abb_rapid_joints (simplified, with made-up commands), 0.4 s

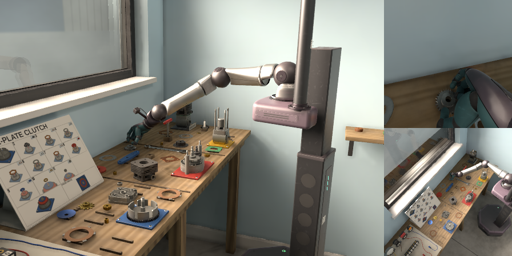R joints 4 97 61 55 50 -37 -60, 761 267 30, 20 44 -88, 91 -42 0, 27, tips 17 18 106, 16 76 108, 6 44 74, -10 40 66, -21 39 60. Torso joints 815. Base. Camera -559 1616 618, 55 -79 -26, -82 -57 1
MoveAbsJ [4.2,97.0,61.2,54.8,49.5,-37.3,-59.9], v10, fine, tool0;
g_MoveTo 27.3;
Set_thumb [16.7,17.6,106.3];
Set_index [16.5,76.2,108.0];
Set_middle [6.5,43.6,73.7];
Set_ring [-9.7,39.9,65.7];
Set_little [-20.9,39.5,59.5];
Set_torso [814.7];
Set_base [0.0,0.0,0.0];

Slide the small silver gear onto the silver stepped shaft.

MoveAbsJ [2.8,99.5,60.3,50.4,49.2,-34.7,-60.3], v60, fine, tool0;
g_MoveTo 26.9;
Set_thumb [16.6,17.6,106.3];
Set_index [16.8,75.8,107.7];
Set_middle [6.5,43.3,73.4];
Set_ring [-9.7,39.9,65.8];
Set_little [-21.0,39.4,59.3];
Set_base [0.3,0.0,0.0];
